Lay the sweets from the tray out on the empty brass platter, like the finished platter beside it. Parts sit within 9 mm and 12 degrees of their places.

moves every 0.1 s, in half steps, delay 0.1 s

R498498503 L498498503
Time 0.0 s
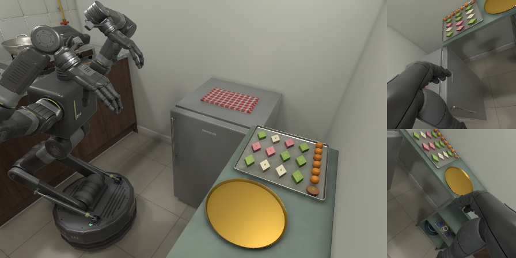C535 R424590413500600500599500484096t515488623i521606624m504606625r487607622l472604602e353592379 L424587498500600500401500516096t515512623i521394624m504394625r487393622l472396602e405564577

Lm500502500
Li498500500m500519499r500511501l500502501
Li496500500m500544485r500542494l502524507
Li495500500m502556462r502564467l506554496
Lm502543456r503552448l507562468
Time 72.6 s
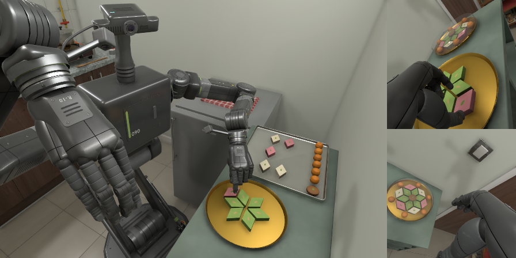C535 R465563309500600500576500435096t515488623i521606624m504606625r487607622l472604602e396573315 L532649386501597474497526597027t515483624i515424625m506457574r490460566l479461559e555620496

L533490547506464501500
L546496561506460501500
L551498568506460501500
L553498572506462501500
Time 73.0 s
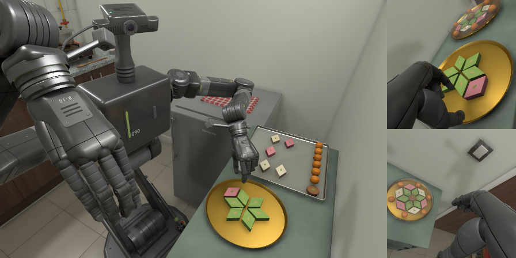C535 R465563309500600500576500435096t515488623i521606624m504606625r487607622l472604602e396573315 L540647396506598479473522594027t515483624i515424625m506457574r490460566l479461559e554617503

L555500573508460502500
L555500573507460504500
L555498573507460504500
L556498571505462503500
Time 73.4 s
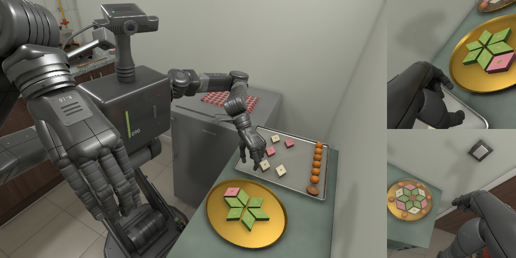C535 R465563309500600500576500435096t515488623i521606624m504606625r487607622l472604602e396573315 L551647411508599485448517583027t515483624i515424625m506457574r490460566l479461559e550612515

L556498571505462503500
L556500571507460504500
L556500574506460506500
L557498572504460505500
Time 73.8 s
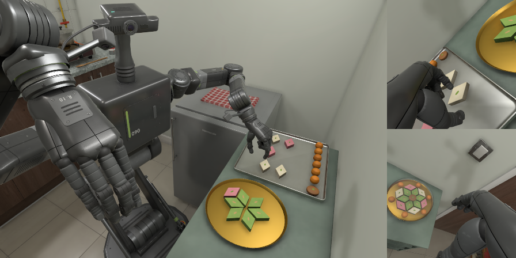C535 R465563309500600500576500435096t515488623i521606624m504606625r487607622l472604602e396573315 L563648426509599491426512566027t515483624i515424625m506457574r490460566l479461559e544607525

L557498572504460505500
L556498571504460505500
L556500571503460506500
L556500571503460506500
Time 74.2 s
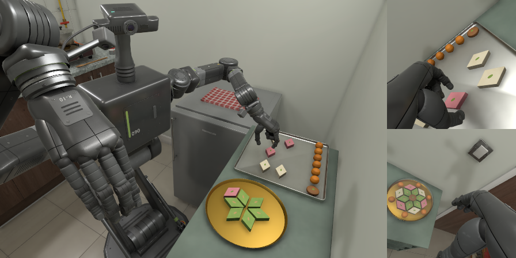C535 R465563309500600500576500435096t515488623i521606624m504606625r487607622l472604602e396573315 L574647441507600496410508543027t515483624i515424625m506457574r490460566l479461559e539602532

L556498571503460506500
L556498571503462506500
L556498571501462505500
L548498560501466505500
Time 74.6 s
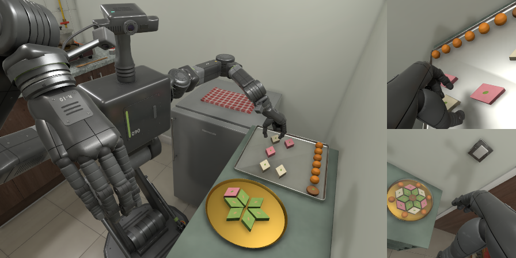C535 R465563309500600500576500435096t515488623i521606624m504606625r487607622l472604602e396573315 L586648456502600499401502517027t515483624i515424625m506457574r490460566l479461559e535599536

L536498546502474504500
L520500525501486503500
hold
L500498500
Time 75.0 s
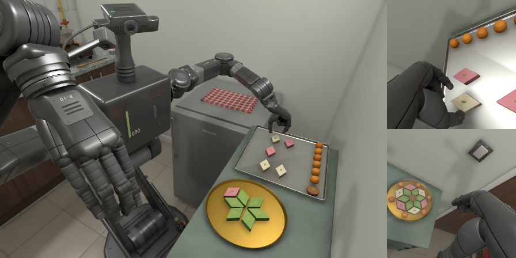C535 R465563309500600500576500435096t515488623i521606624m504606625r487607622l472604602e396573315 L592648464500600499400500501027t515483624i515424625m506457574r490460566l479461559e534598537

hold
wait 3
L498500496
L499500495
hold
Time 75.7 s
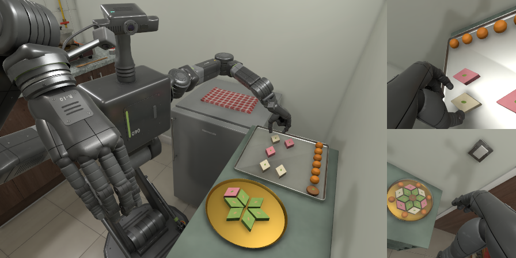C535 R465563309500600500576500435096t515488623i521606624m504606625r487607622l472604602e396573315 L592648464500600499400500502027t515483624i515424625m506456574r490460566l479461559e534598537

hold
hold
L499518502503502499500
L498538503
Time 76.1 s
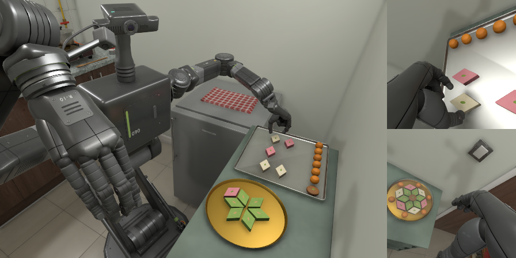C535 R465563309500600500576500435096t515488623i521606624m504606625r487607622l472604602e396573315 L592648464500600499400500502027t515483624i515424625m506457574r490460566l479461559e534598537

L496546502
L499536502t500497500i500503500
L500522500t500495500i500505500
L500510500t500495500
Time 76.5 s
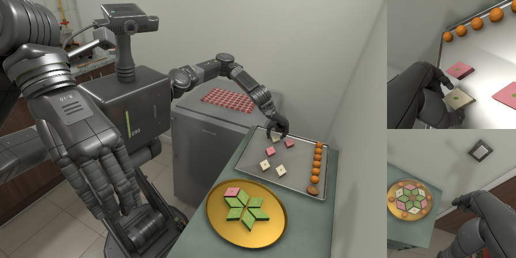C535 R465563309500600500576500435096t515488623i521606624m504606625r487607622l472604602e396573315 L592656464500600501400500502026t515481624i515425625m506457574r490460566l479461559e534598537

L498502499t500495500i500505500
L498500499t500496500i500505500
Lt500499500i500501500
Lt500496499i501505499m500500499r500500499l500500499
Lt500495499m500500497r500500497l500500497
